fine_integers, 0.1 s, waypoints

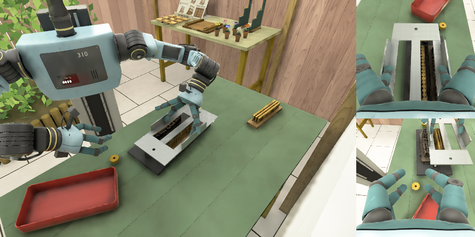R 408 31 135, -38 69 -62, 88 48 0, 38, tips 19 -27 131, 19 27 131, -19 27 131, -19 -27 131. L 412 286 111, 35 -66 -67, -88 -47 1, 112, tips 19 95 113, 19 -94 113, -19 -60 133, -19 61 133. Base. Camera 916 107 582, -72 26 -64, 36 93 -3
40772,3102,13460,-11775,-19740,-5729,3778,1900,-2712,13069,1857,2687,13089,-1857,2718,13094,-1857,-2729,13074,41197,28578,11081,21779,-13029,9645,11170,1860,9470,11274,1857,-9416,11319,-1857,-6032,13299,-1857,6089,13279,0,0,0

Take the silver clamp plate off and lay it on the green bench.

40812,3036,13379,-11768,-19736,-5727,3731,1901,-2752,13084,1857,2732,13070,-1857,2739,13110,-1857,-2775,13064,46960,31619,10924,21909,-12970,9753,11170,1860,9489,11284,1857,-9446,11290,-1857,-11759,7131,-1857,11760,7105,-34,34,5
